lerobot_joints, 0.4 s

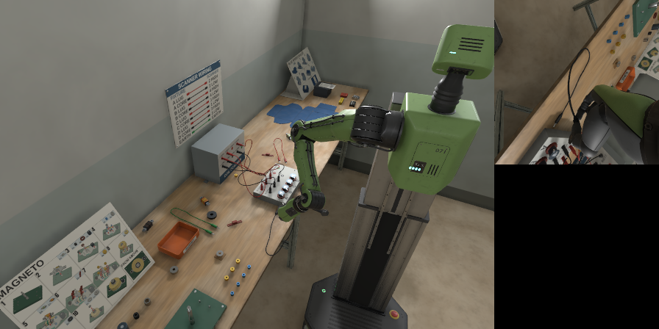R joints -52 42 128 -103 37, 37 -409 105, -79 -35 -50, 61 -54 -58, 1, tips 18 35 106, 19 57 108, 7 45 63, -10 43 56. Torso joints 850. Base. Camera 970 -200 1059, -73 -30 -61, -37 93 -1
{"j1.pos": -52.0, "j2.pos": 42.0, "j3.pos": 128.2, "j4.pos": -102.8, "j5.pos": 37.0, "grip.pos": 1, "thumb_x.pos": 17.8, "thumb_y.pos": 34.7, "thumb_z.pos": 105.9, "index_x.pos": 18.9, "index_y.pos": 57.1, "index_z.pos": 108.3, "middle_x.pos": 6.7, "middle_y.pos": 44.5, "middle_z.pos": 63.0, "ring_x.pos": -10.4, "ring_y.pos": 42.9, "ring_z.pos": 55.6, "t1.pos": 849.6, "forward.pos": 0.0, "left.pos": 0.0, "turn_left.pos": 0.0}

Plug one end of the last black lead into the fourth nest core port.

{"j1.pos": -54.3, "j2.pos": 45.9, "j3.pos": 134.4, "j4.pos": -96.8, "j5.pos": 26.3, "grip.pos": 0, "thumb_x.pos": 18.8, "thumb_y.pos": 42.6, "thumb_z.pos": 101.6, "index_x.pos": 20.3, "index_y.pos": 48.0, "index_z.pos": 102.8, "middle_x.pos": 6.7, "middle_y.pos": 44.6, "middle_z.pos": 63.0, "ring_x.pos": -10.6, "ring_y.pos": 42.1, "ring_z.pos": 56.3, "t1.pos": 849.6, "forward.pos": 0.2, "left.pos": 0.0, "turn_left.pos": 0.0}
